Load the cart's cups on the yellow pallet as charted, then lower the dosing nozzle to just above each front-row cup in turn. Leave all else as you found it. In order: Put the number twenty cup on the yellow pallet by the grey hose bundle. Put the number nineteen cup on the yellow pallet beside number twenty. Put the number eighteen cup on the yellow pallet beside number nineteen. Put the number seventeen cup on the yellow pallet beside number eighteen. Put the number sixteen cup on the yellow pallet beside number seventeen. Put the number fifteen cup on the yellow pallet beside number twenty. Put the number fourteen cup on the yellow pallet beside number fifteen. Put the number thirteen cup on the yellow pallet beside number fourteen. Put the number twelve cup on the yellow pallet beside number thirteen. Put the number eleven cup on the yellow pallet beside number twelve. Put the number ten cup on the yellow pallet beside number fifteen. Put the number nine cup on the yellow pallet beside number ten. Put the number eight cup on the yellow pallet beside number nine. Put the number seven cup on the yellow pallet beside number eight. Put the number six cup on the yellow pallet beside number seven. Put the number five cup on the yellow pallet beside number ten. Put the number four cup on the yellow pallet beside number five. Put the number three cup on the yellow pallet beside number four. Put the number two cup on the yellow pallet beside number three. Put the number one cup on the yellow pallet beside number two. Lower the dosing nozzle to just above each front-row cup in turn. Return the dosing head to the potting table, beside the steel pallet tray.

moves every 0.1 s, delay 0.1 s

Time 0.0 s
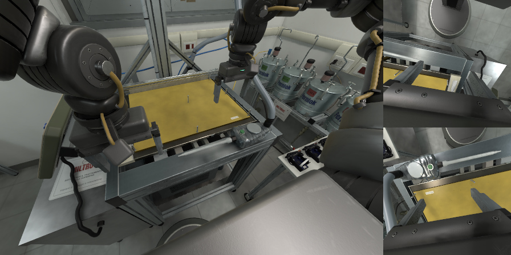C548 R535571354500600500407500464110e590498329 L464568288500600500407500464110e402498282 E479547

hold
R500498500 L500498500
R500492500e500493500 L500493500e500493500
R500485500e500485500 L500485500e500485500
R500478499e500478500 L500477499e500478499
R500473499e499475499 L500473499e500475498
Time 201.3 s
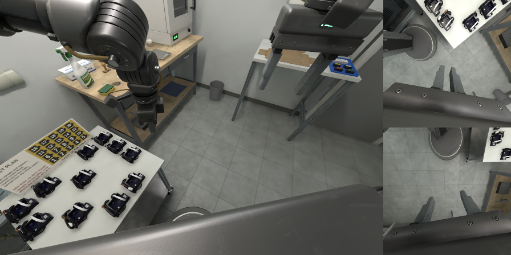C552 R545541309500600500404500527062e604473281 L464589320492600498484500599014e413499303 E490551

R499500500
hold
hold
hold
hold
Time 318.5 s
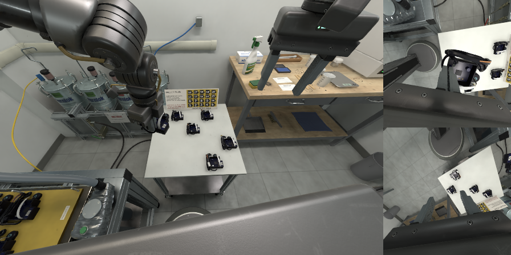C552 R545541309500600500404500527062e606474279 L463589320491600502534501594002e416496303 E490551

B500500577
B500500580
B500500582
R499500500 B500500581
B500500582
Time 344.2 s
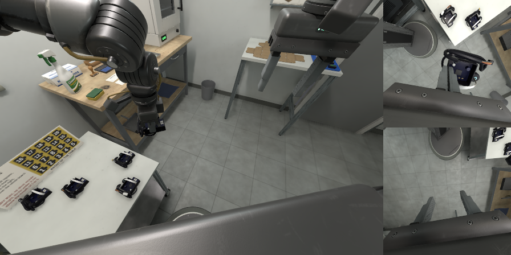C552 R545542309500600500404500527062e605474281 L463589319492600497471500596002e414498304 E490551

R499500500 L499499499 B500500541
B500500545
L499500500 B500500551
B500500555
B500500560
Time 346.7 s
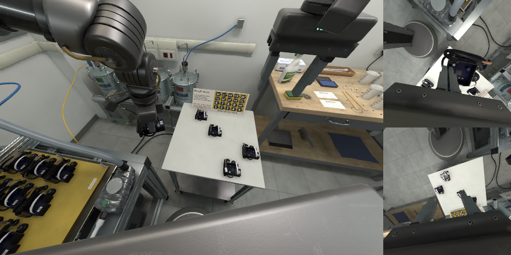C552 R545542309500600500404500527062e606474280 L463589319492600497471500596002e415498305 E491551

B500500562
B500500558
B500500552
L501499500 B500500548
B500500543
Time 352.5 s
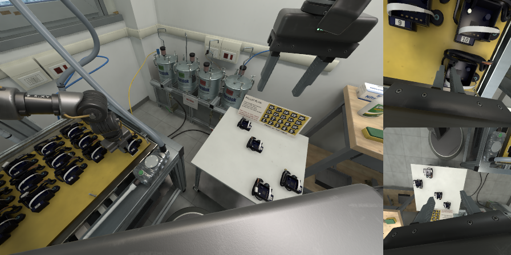C552 R545542309500600500404500527062e604474283 L415642329492600505556500583014e375541301 E491551

L499483497500500499500
L493482489
L486485478
L476484464
L470480454
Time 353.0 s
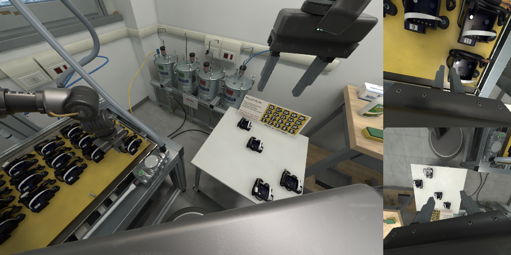C552 R545542309500600500404500527062e604474283 L412635325493600505557500583014e370537296 E490551

L471470451
L477464457499499500500e473475458
L490465470
L505471484499497500500
L521476498499491501500
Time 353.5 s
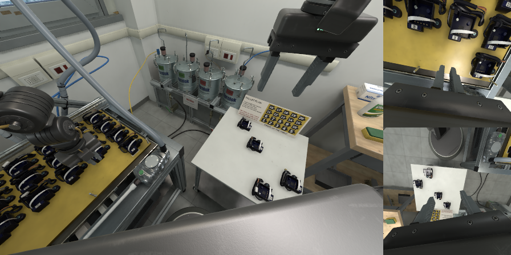C552 R545542309500600500404500527062e605474283 L401621305494600505556499583014e356527277 E491551

L535479509499486500500
L549479517499482500500
L559478521499480500500e554472543
L564475522499479500500e563465538
L564473520500479500500e565461528
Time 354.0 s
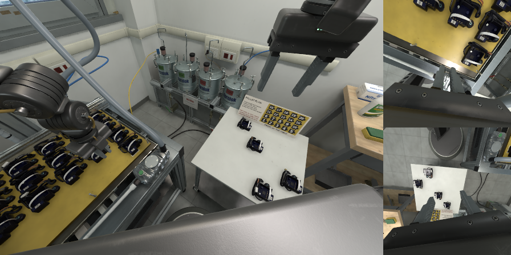C552 R545542309501600500404501527062e605474283 L419610308492600503534500594014e372516290 E491551

L564471518500480500500e562467521
L562471516500481499500e557476516
L559471515500481499500
L552473513500483499500
L540479509500487500500
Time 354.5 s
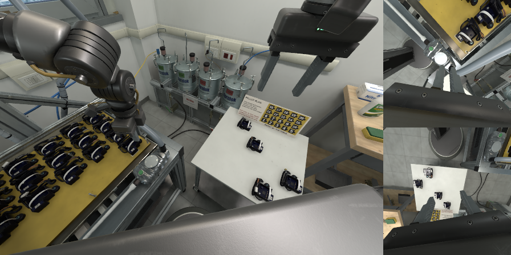C552 R545542309500600500404500527062e604474283 L451595317491600500500500600014e402501301 E490551

L526486506500491500500
L512493502
hold
L499500500
hold
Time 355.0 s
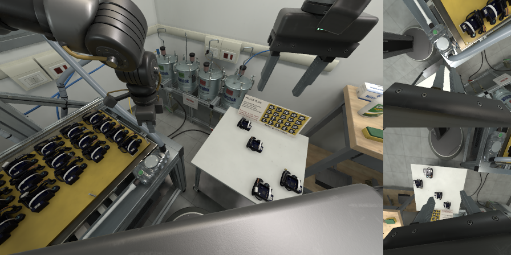C552 R545542309500600500404500527062e604474283 L463589320491600498486500599014e413498302 E490551

hold
B500500498
B500500493
B500500485
B500500478
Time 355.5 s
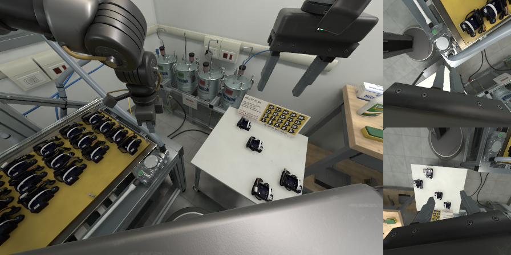C552 R545542309500600500404500527062e604474283 L463589320491600498486500599014e413498302 E491551

L502500500 B500500471
R502500500 B500500465
B500500458
R501500499 B500500452
B500500447
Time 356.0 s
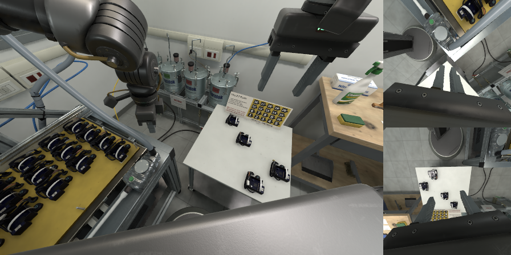C552 R545542309500600500404500527062e605474283 L463589320492600498486500599014e414498302 E491551

B500500441
B500500436
B500500432
B500500428
L501499500 B500500424
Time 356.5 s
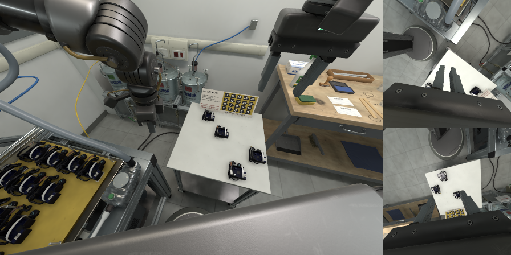C552 R545542309500600500404500527062e605474282 L463589320491600498486500599014e414498302 E491551

R501500499 B500500422
B500500420
B500500418
B500500418
B500500417
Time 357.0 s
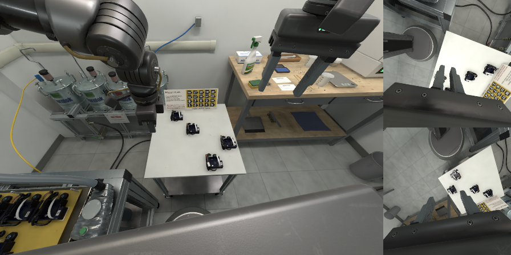C552 R545542309500600500404500527062e605474282 L463589320491600498486500599014e414498302 E491551

B500500418
B500500418
B500500419
B500500423
B500500425
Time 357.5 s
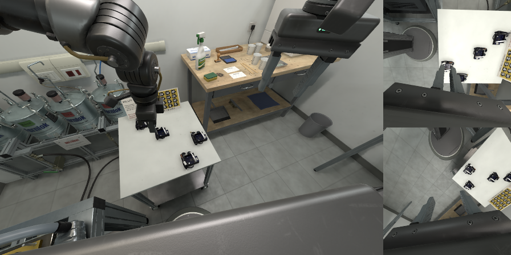C552 R545542309500600500404500527062e605474282 L463589320491600498486500599014e414498302 E491551

B500500429
B500500432
B500500437
B500500441
B500500448
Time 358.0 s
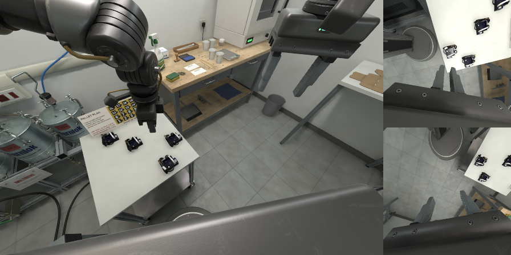C552 R545542309500600500404500527062e605474282 L463589320491600498486500599014e414498302 E491551

R499499500 B500500453
L498500499 B500500460
B500500466
R498500500 B500500472
B500500479
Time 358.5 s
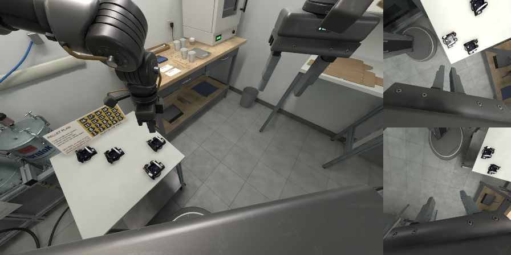C552 R545542309500600500404500527062e605474282 L463589320491600498486500599014e413498302 E490551

B500500486
L499500500 B500500493
R499500500
hold
hold
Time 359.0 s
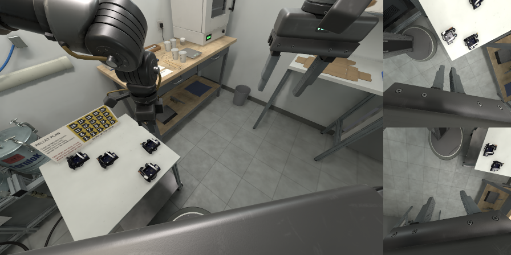C552 R545542309500600500404500527062e604474283 L463589320491600498486500599014e413498302 E490551

hold
hold
L498509505500497500500
L494519511500493500500
L490532520500489500500
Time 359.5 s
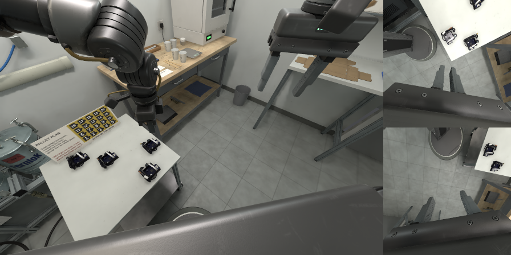C552 R545542309500600500404500527062e604474283 L462591321491600498483500599014e413499303 E491551

L487542527500486500500
L485549531500483500500
L484553532500482500500e498539517
L483554533501481500500
L483555533501481500500
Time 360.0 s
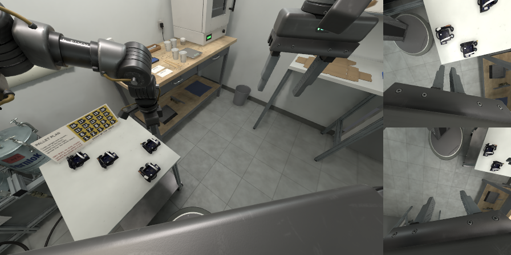C552 R545542309500600500404500527062e604474282 L456614335492600495458501591014e412515311 E491551

L484554532501480500500
L486551530501480500500
L489543524501483500500
L491536518501486501500
L492536517501491500500
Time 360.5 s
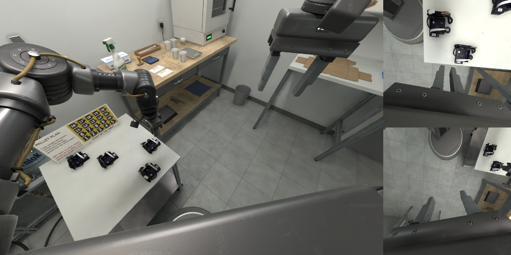C552 R545542309500600500404500527062e605474282 L449638349494600493431501573014e413537317 E491551

L492542518501494500500e512533504
L491548519501496500500
L492549518501496500500
L494539513501497500500e512539500
L497527508501498500500e510529500
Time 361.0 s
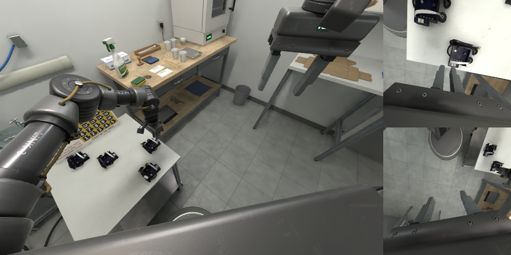C552 R545541309500600500404500527062e604474282 L445660358494600493424500565014e420555319 E491551

L498514503
hold
hold
hold
hold
L494503494
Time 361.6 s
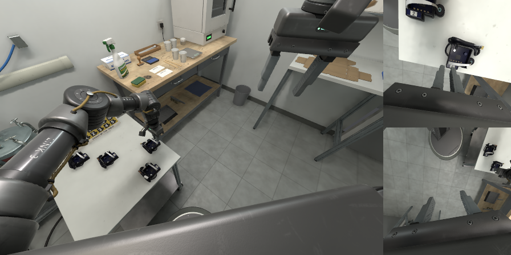C552 R545542309500600500404500527062e604474283 L444665360494600494423500564014e422562319 E491551

L488507487
L487514485
L490519488500501500500
L495523493
L498524498
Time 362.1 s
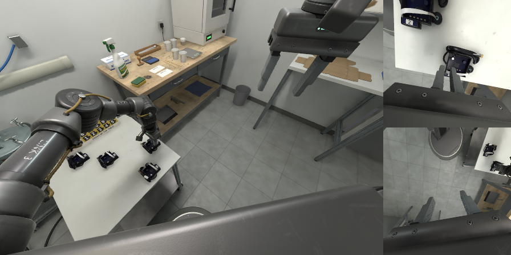C552 R545542309500600500404500527062e605474283 L440671355494600494424500564014e416565318 E491551

L500523500
L500520500500500500486
L500512500500500500500
Le502508499
hold
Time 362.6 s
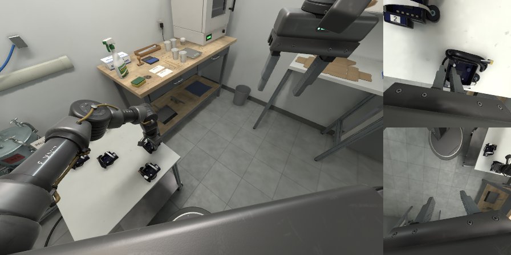C552 R545542309500600500404500527062e604474283 L439681354494600493424500565012e419573316 E490551

hold
hold
L500488500
L500473500
L500454500
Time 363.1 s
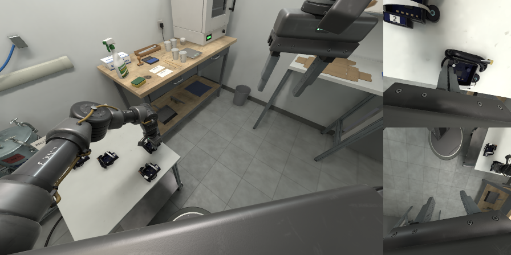C552 R545542309500600500404500527062e604474283 L439680354494600493424500565002e418573316 E491551

L500441499
L500432500e482450501
L501428499e486447500
L503428496e488447498
L506430492499501500500e492446495
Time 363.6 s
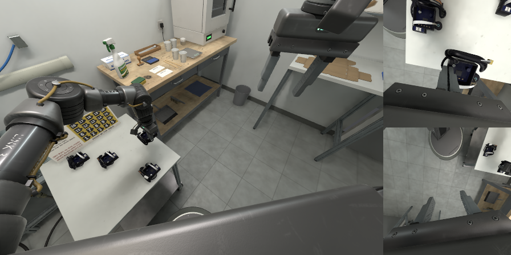C552 R545542309500600500404500527062e605474283 L439651354494600494424500565002e409552317 E491551

L511435485499508500500e497445493
L516442477499516500500e500449491
L522445468499522500500e504445488
L527448461499525500500e508447487
L530448457499527500500e510450485
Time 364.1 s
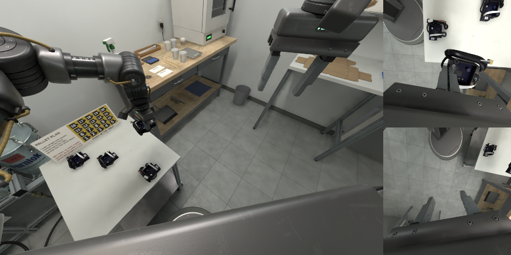C552 R545542309500600500404500527062e604474283 L445619346494600495437500578002e407525313 E490551

L531449457499527500500
L529452459499526500500
L526456462499523500500
L520466470499518500500
L515477479499513501500
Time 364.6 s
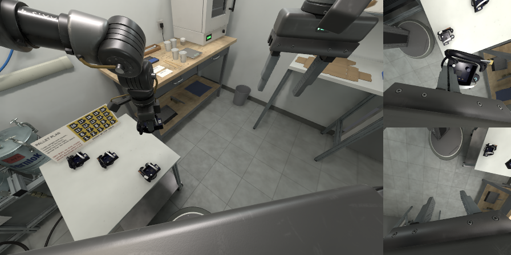C552 R545542309500600500404500527062e604474283 L459595325492600499476499597002e411504306 E491551

L508488489
hold
hold
hold
hold
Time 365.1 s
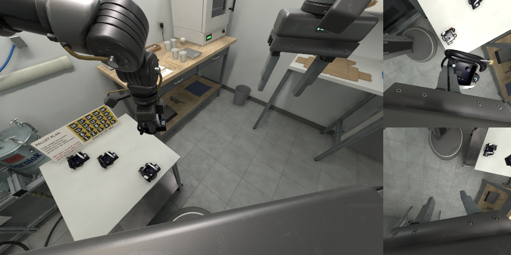C552 R545542309500600500404500527062e604474283 L463589320491600499487500599002e414499303 E490551

B500500501
B500500506
B500500513
B500500521
B500500528
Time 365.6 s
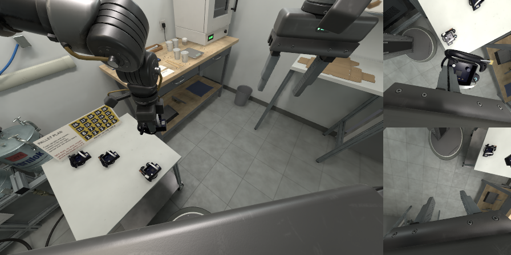C552 R545542309500600500404500527062e604474283 L463589320491600499487500599002e413499303 E490551

R498500500 B500500535
B500500540
B500500546
L499500500 B500500552
R499499500 B500500559
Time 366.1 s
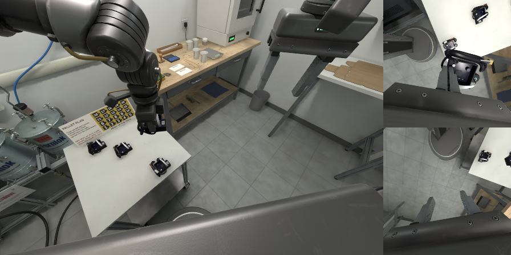C552 R545542309500600500404500527062e604474283 L463589320491600499487500599002e414499303 E491551

B500500562
B500500567
L499499499 B500500571
B500500574
B500500577
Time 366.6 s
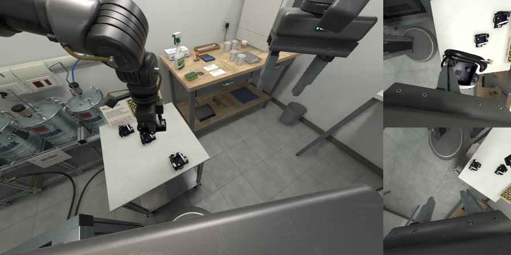C552 R545542309500600500404500527062e604474283 L463589320491600498487500599002e413499303 E491551

B500500580
B500500580
B500500582
B500500583
B500500583
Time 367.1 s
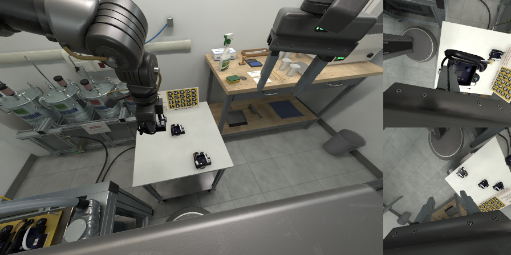C552 R545542309500600500404500527062e604474283 L463589320491600498487500599002e413499303 E491551

B500500582
B500500581
B500500579
B500500578
B500500574
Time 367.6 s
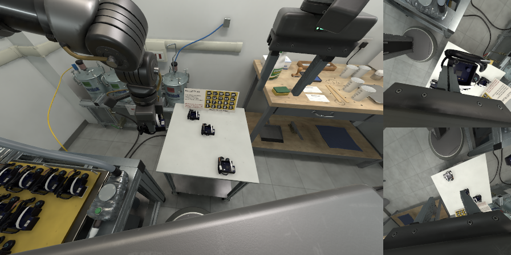C552 R545542309500600500404500527062e604474283 L463589320491600498487500599002e413499303 E491551

B500500570
B500500565
B500500561
B500500555
B500500551
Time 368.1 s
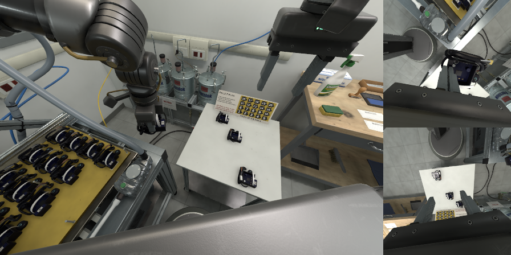C552 R545542309500600500404501527062e604474283 L463589320491600499487500599002e413499303 E491551

B500500545
L501500500 B500500538
B500500531
B500500525
R502500499 B500500518
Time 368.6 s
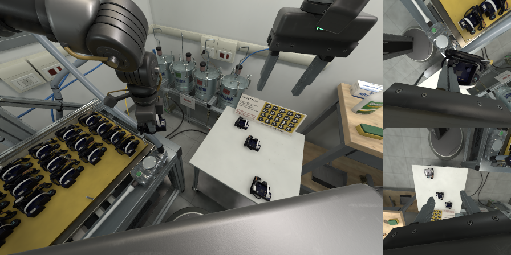C552 R545542309501600500404501527062e604474283 L463589320491600499487500599002e414499303 E491551

B500500512
L501499500
hold
hold
hold
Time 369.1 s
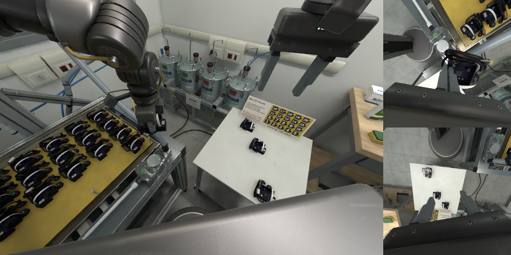C552 R545542309500600500404500527062e605474283 L463589320491600499487500599002e414499303 E491551

hold
hold
L494494491500503500500e496486489
L487487481500507500500e488478481
L475482470500511500500e473477475
